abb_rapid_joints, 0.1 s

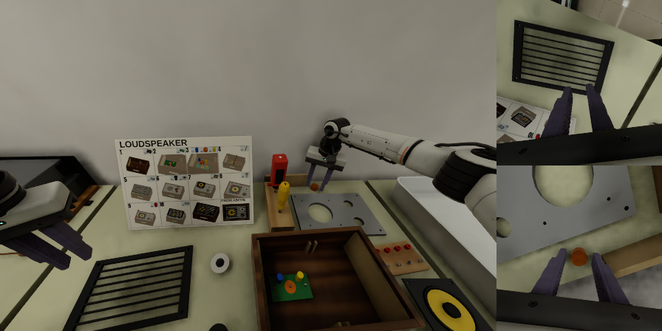R joints 80 44 -89 59 -93 81 -127, 574 -384 800, 0 1 -100, 62 78 0, 44. L joints 114 70 -104 124 -79 92 -108, 359 300 952, 0 0 -100, -33 95 0, 24. Torso joints 325. Base. Camera 154 -16 1305, 76 -15 -63, -19 -98 0
T_ROB_R: MoveAbsJ [79.5,44.2,-88.7,59.0,-93.0,80.9,-126.8], vmax, fine, tool0;
T_ROB_R: g_MoveTo 44.3;
T_ROB_L: MoveAbsJ [113.6,70.5,-104.1,124.2,-79.0,92.5,-108.0], vmax, fine, tool0;
T_ROB_L: g_MoveTo 24.3;
Set_torso [325.4];
Set_base [0.0,0.0,0.0];

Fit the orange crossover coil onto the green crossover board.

T_ROB_R: MoveAbsJ [79.5,44.4,-88.7,59.4,-93.1,80.9,-126.6], vmax, fine, tool0;
T_ROB_R: g_MoveTo 4.3;
